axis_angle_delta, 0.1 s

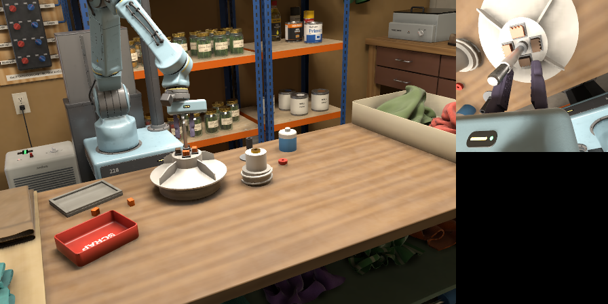R 523 97 149, 32 -12 -94, -36 -93 0, 27. Base. Camera 1591 -224 521, -86 37 -37, 42 91 -6

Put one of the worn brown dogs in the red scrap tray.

position: 0.0 0.0 -0.1; rotation: 0.15 0.06 -0.99 0.1
base: 0.0 0.0 0.0
